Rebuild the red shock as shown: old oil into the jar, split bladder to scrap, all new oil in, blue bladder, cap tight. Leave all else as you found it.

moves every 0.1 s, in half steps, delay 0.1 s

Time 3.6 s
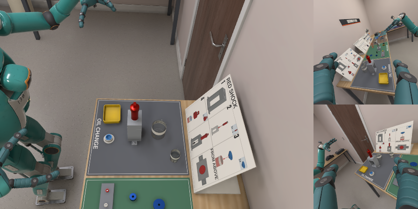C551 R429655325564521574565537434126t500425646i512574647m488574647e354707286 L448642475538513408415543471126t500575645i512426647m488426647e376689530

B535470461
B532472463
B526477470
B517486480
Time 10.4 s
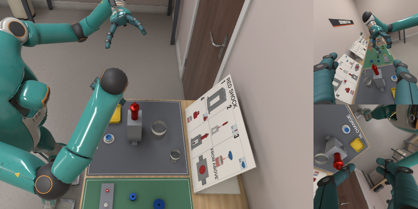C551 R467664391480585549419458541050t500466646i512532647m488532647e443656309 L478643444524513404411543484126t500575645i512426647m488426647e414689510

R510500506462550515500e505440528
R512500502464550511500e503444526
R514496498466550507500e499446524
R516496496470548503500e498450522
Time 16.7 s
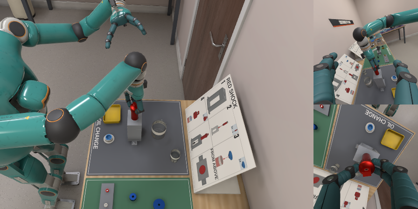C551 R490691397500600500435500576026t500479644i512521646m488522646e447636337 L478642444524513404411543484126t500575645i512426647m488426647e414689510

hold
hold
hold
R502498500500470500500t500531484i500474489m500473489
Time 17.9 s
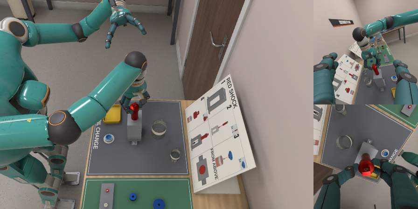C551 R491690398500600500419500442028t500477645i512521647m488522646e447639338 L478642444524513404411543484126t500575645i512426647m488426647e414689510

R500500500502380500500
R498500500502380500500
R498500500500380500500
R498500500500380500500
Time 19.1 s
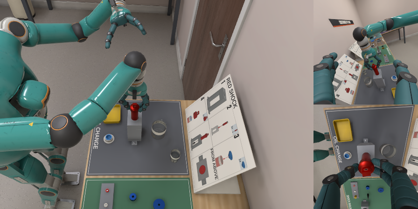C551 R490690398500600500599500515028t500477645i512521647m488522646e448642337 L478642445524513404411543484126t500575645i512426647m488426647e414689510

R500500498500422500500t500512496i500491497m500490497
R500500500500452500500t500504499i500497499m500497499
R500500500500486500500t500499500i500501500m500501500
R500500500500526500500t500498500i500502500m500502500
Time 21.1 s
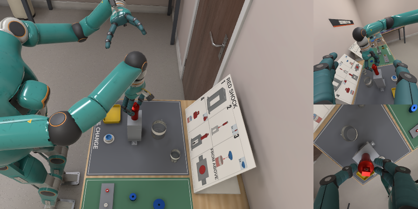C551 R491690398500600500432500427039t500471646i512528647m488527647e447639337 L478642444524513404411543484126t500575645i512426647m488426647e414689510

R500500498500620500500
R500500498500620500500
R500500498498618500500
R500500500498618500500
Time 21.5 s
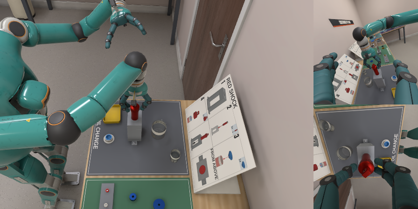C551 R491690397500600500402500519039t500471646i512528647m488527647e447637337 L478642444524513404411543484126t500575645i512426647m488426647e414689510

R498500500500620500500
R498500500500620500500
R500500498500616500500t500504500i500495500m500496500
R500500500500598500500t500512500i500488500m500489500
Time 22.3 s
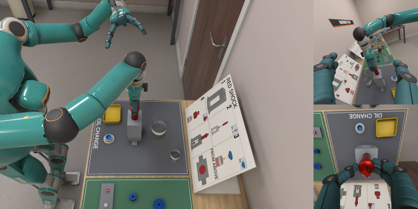C551 R490690397500600500495500600031t500476645i512523647m488524647e446635337 L478642445524513404411543484126t500575645i512426647m488426647e414689510

R502498500500444500500t500515495i500488496m500486496
R502498500500416500500
R502498500500394500500m500487496
R500498502500382500500
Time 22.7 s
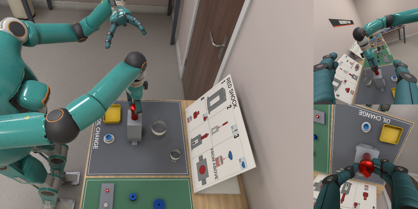C551 R491690397500600500458500591028t500477645i512522646m488523646e447636337 L478642445524513404411543484126t500575645i512426647m488426647e414689510

R500500502500380500500
R502500502500380500500
R500498502502380500500
R500498502502380500500
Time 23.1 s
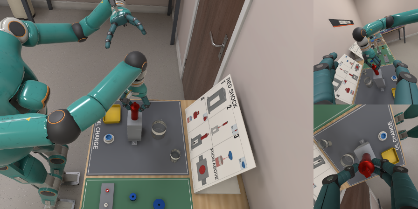C551 R491690398500600500403500525028t500477645i512522646m488523646e447637338 L478642444524513404411543484126t500575645i512426647m488426647e414689510

R500500502500380500500
R498500502500382500500
R498498502500382500500
R498498502500380500500
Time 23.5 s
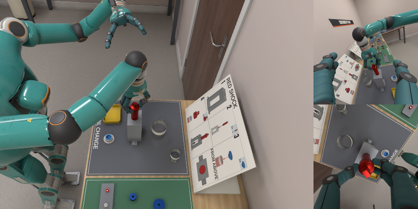C551 R491690398500600500420500440028t500477645i512522646m488523646e447639338 L478642444524513404411543484126t500575645i512426647m488426647e414689510

R498500500502380500500
R498498500502380500500
R498498500500380500500
R496500500500380500500
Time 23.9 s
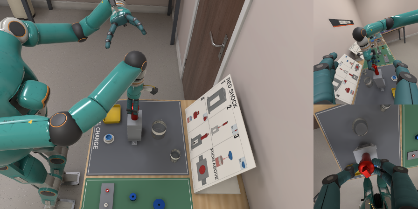C551 R491690398500600500496500400028t500477645i512522646m488523646e447640338 L478642444524513404411543484126t500575645i512426647m488426647e414689510

R496500498500380500500
R498498498500382500500
R498498498500382500500
R500500498502380500500
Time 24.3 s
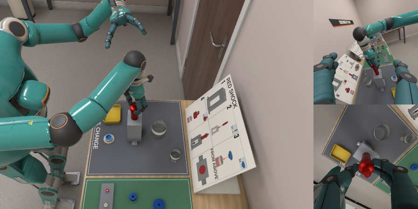C551 R490690398500600500582500442028t500477645i512522646m488523646e448641337 L478642444524513404411543484126t500575645i512426647m488426647e414689510

R500500496502380500500
R500498496500380500500
R500498498500384500500
R500498498500402500500
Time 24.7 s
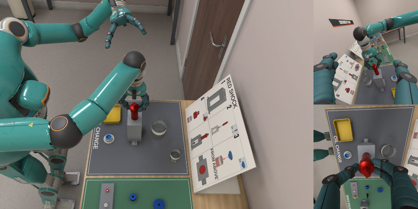C551 R490690398500600500596500528028t500477645i512522646m488523646e448642337 L478642444524513404411543484126t500575645i512426647m488426647e414689510

R500498498500426500500
R500500498500458500500
hold
R500498500500498500500
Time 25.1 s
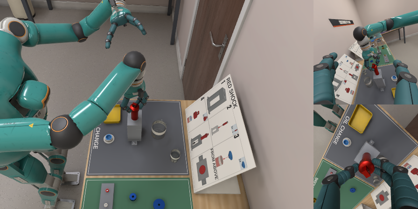C551 R490690397500600500575500567028t500477645i512522646m488523646e448642337 L478642444524513404411543484126t500575645i512426647m488426647e414689510

hold
Rt500511497i500491498m500490497 Lt500496500i500504500m500504500
R500500500500498500500t500504499i500497499m500497499 Lt500488500i500512500m500512500
R500500500500500500500t500499500i500501500m500501500 Lt500488500i500512500m500512500
R500500500500526500500t500498500i500502500m500502500 Lt500490500i500511500m500511500
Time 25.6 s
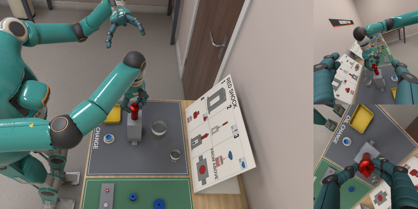C551 R490690397500600500574500568030t500476645i512523646m488523646e448642337 L478642444524513404411543484112t500565646i512436647m488436647e414689510

R500500500500560500500t500497500i500503500m500503500 Lt500493500i500511500m500511500
R500500502500590500500 Lt500494500i500511500m500511500
R500500502498610500500 Lt500494500i500511500m500511500
R498500502498618500500 Lt500494499i500511499m500511499
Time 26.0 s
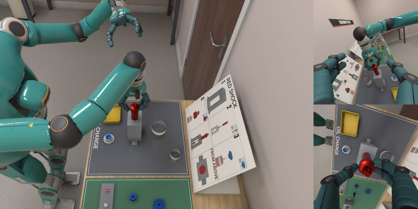C551 R490690398500600500597500523036t500473645i512526646m488526646e448642337 L478642444524513404411543484094t500558646i512447647m488447647e414689510

R498498502500618500500 Lt500493499i500511495m500511495
R500498502500618500500 Lt500492500i500512491m500512491
R502500502500620500500 Lt500492500i500514485m500514485
R502500502500620500500 Lt500491497i500512488m500512488
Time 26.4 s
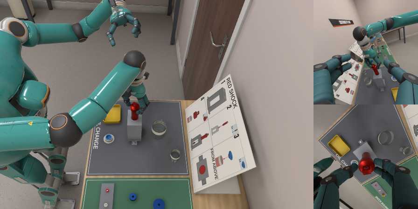C551 R490690398500600500580500439036t500473645i512526646m488526646e447641337 L478642444524513404411543484072t500550645i512461641m488461641e414689510

R502500502500618500500 Lt500491493i500510492m500510492
R502500502500620500500i500501500 Lt500491490i500508497m500508497
R502500500498620500500t500499500m500501500 Lt500488486i500505499m500505499
R502500500498618500500 Lt500489490i500504500m500504500
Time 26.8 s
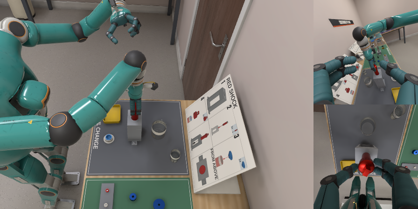C551 R490690398500600500503500400036t500473645i512526646m488526646e447640338 L478642444524513404411543484047t500538638i512474631m488474631e414689510

R502500500500620500500 Lt500491494
R502500498500620500500t500499500 Lt500494498
R502500498498620500500 Lt500497501
R502500498498618500500 Lt500498500i500505498m500505498
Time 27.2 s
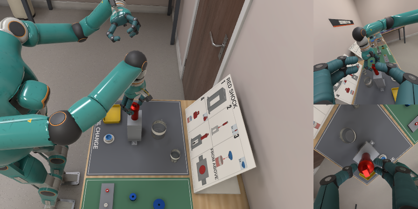C551 R491690398500600500424500435038t500472645i512527646m488527646e447639338 L478642444524513404411543484034t500527629i512476631m488476631e414689510

R500500498500618500500 Lt500498500i500500499m500500499
R500500498500620500500 Li500499500m500499500
R500500498500620500500
R500500498498620500500 Lt500499500
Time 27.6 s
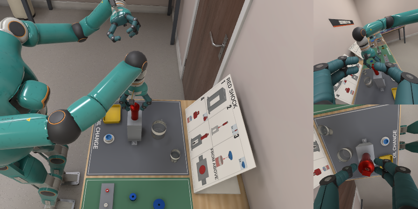C551 R491690398500600500402500519039t500472645i512527646m488527646e447638338 L478642444524513404411543484031t500525630i512477630m488477630e414689510

R498500498498620500500
R498498498500618500500
R498498498500614500500t500504500i500496500m500496500
R498500500500598500500t500511500i500489500m500488500
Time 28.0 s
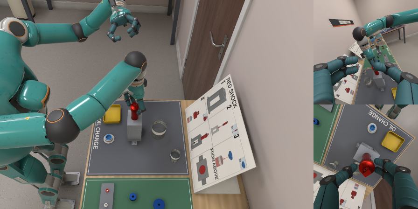C551 R491690397500600500452500588039t500472645i512527646m488527646e447636337 L478642445524513404411543484031t500525630i512476630m488476630e414689510

R498500500500574500500t500509500i500492500m500492500
R500500500500540500500t500503499i500498499m500498499
R500502498500506500500t500508496i500495497m500494497
R500502498500474500500t500514494i500491496m500489496
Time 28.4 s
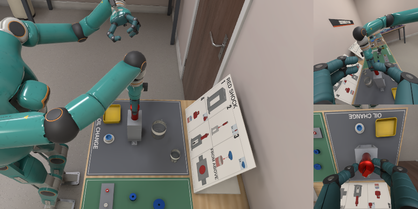C551 R490690397500600500495500600031t500476646i512523647m488524647e446635337 L478642445524513404411543484031t500525630i512476630m488476630e414689510

R502500500500446500500i500490497
R502498502500416500500t500515495i500488497m500487496
R502498502500392500500
R502498500500382500500
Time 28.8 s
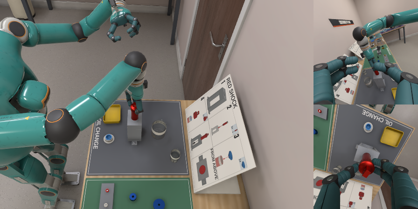C551 R491690397500600500449500586029t500477645i512522646m488523646e447636337 L478642444524513404411543484031t500525630i512476630m488476630e414689510

R502500500500380500500
R500500502500380500500
R500498502500380500500
R500498502502380500500
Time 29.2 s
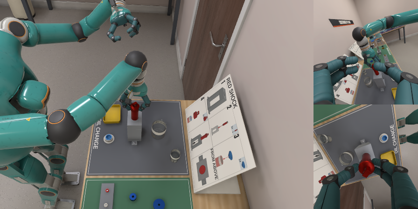C551 R491690398500600500401500514028t500477645i512522646m488523646e447637338 L478642444524513404411543484031t500525630i512476630m488476630e414689510

R500500502502382500500
R498500502500380500500
R498500502500380500500
R498498502502380500500
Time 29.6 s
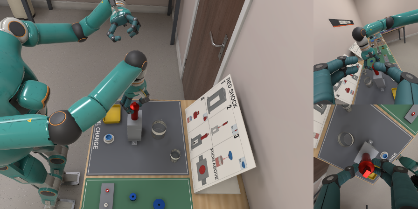C551 R491690398500600500427500432028t500477645i512522646m488523646e447639338 L478642444524513404411543484031t500525630i512476630m488476630e414689510

R498498502502382500500
R498500500500382500500
R498500500500380500500
R496498500500380500500
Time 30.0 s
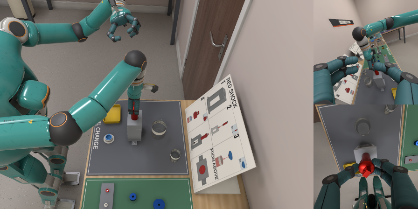C551 R490690398500600500518500402028t500477645i512522646m488523646e447640338 L478642445524513404411543484031t500525630i512476630m488476630e414689510

R496498500502380500500
R498500498502380500500
R498500496500380500500
R498498496500380500500
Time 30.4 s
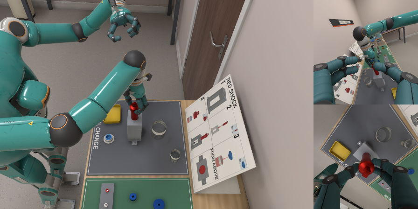C551 R490690398500600500582500443028t500477645i512522646m488523646e447641337 L478642444524513404411543484031t500525630i512476630m488476630e414689510

R500498498500380500500
R500500498500380500500
R500500498500384500500
R500498498500402500500
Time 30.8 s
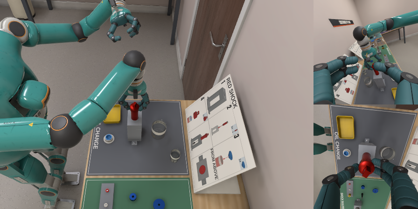C551 R490690398500600500596500528028t500477645i512522646m488523646e448641337 L478642444524513404411543484031t500525630i512476630m488476630e414689510

R502498498500426500500
R502500498500458502500
hold
R500500500500498500500
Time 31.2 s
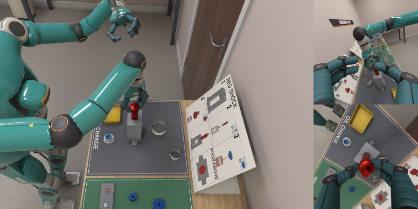C551 R490690397500600500574500567028t500477645i512522646m488523646e448642337 L478642444524513404411543484031t500525630i512476630m488476630e414689510

hold
Rt500511497i500491498m500491498
R500500500500498500500t500504499i500497499m500497499
R500500500500500500500t500499500i500501500m500501500
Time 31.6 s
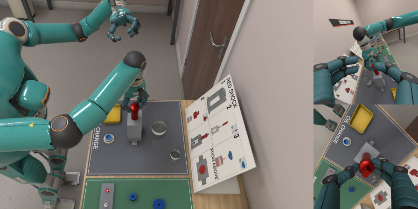C551 R490690398500600500574500567029t500477645i512522646m488523646e448642337 L478642444524513404411543484031t500525630i512476630m488476630e414689510

R498500500500528500500t500498500i500502500m500502500
R498500500500560500500t500497500i500503500m500503500
R500500500500590500500
R500500502498608500500
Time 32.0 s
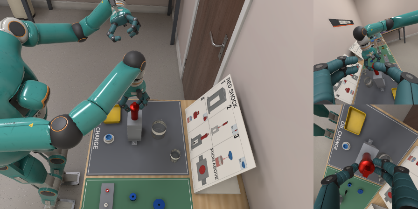C551 R490690398500600500594500534035t500474645i512525646m488526646e448642337 L478642444524513404411543484031t500525630i512476630m488476630e414689510

R500498502498618500500
R500498504500620500500
R500500502500620500500
R500500502500618500500
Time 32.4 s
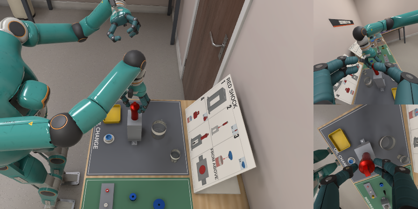C551 R490690398500600500591500458036t500473645i512526646m488527646e448641337 L478642445524513404411543484031t500525630i512476630m488476630e414689510

R502500502500618500500i500501500
R502500502498620500500
R502500500498620500500t500499500
R502500500500620500500
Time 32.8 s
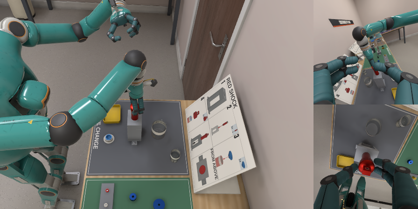C551 R490690398500600500525500403037t500473645i512527646m488527646e447640338 L478642444524513404411543484031t500525630i512476630m488476630e414689510

R502500500500620500500
R502500500500618500500t500499500m500501500
R502500500498618500500
R502500498498620500500
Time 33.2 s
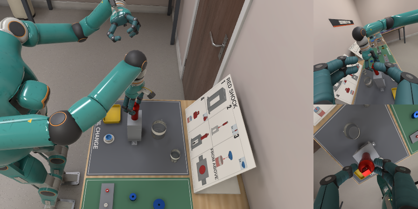C551 R491690398500600500440500420038t500472645i512527646m488527646e447639338 L478642444524513404411543484031t500525630i512476630m488476630e414689510

R502500498498620500500
R500500496500620500500
R500500498500618500500
R500500498500618500500
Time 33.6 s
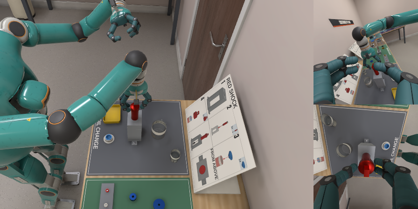C551 R491690398500600500400500496038t500472645i512527646m488528647e447638338 L478642444524513404411543484031t500525630i512476630m488476630e414689510

R500500498498620500500
R498500498498620500500
R498498498500620500500
R498498498500616500500t500504500i500496500m500496500
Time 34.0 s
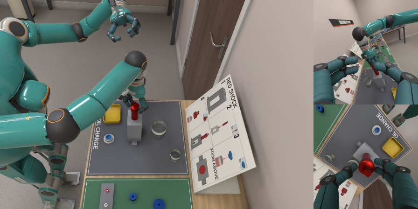C551 R491690397500600500434500575039t500472645i512527646m488528647e447636338 L478642445524513404411543484031t500525630i512476630m488476630e414689510

R498500500500598500500t500511500i500489500m500488500
R498502500500574500500t500506500i500495500m500495500
R500500500500540500500t500504499i500497499m500497499
R500500498500506500500t500509496i500494497m500493497
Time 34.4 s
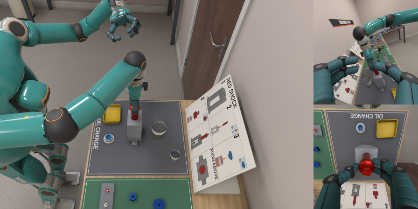C551 R490689397500600500493500600030t500476646i512523647m488524647e446635337 L478642445524513404411543484031t500525630i512476630m488476630e414689510

R500500500500472500500t500515494i500489496m500488496
R502500500500444500500
R502500500500416500500t500515495i500488497m500487496
R502500500500394500500
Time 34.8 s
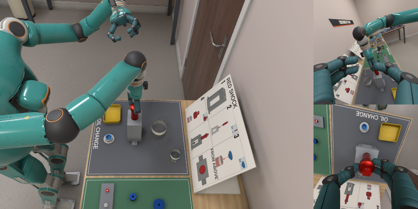C551 R491690397500600500467500594029t500477645i512523646m488523646e447635337 L478642444524513404411543484031t500525630i512476630m488476630e414689510

R502500502500382500500
R502500502500380500500
R500498502500380500500
R500498502500382500500
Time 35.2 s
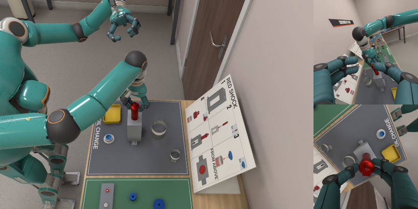C551 R491690398500600500406500535028t500477645i512522646m488523646e447637338 L478642444524513404411543484031t500525630i512476630m488476630e414689510

R500500502502382500500
R500500502502380500500
R500500502500380500500
R498500502500380500500
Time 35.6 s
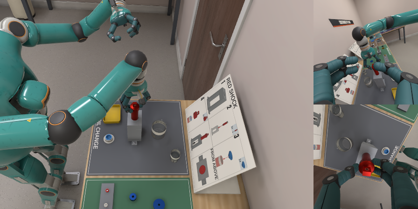C551 R491690398500600500414500450028t500477645i512522646m488523646e447638338 L478642444524513404411543484031t500525630i512476630m488476630e414689510

R498500502502380500500
R498498502502380500500
R498498500500380500500
R496500500500380500500
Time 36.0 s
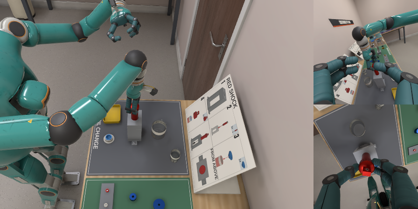C551 R491689398500600500485500401028t500477645i512522646m488523646e447639338 L478642444524513404411543484031t500525630i512476630m488476630e414689510

R496500500502380500500
R498498498502380500500
R498500498500380500500
R498500498500380500500
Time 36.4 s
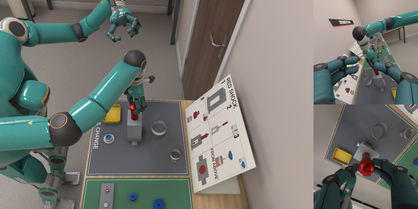C551 R490689398500600500567500426028t500477645i512522646m488523646e447640338 L478642444524513404411543484031t500525630i512476630m488476630e414689510

R498500498500380500500
R500500498502382500500
R500500498502382500500
R500498496500384500500
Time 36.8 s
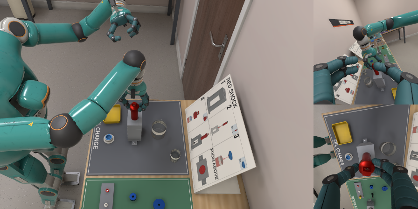C551 R490689398500600500600500506028t500477645i512522646m488523646e448641337 L478642444524513404411543484031t500525630i512476630m488476630e414689510

R502498498500402500500
R502496498500426500500
R500492500500458500500
R500486500
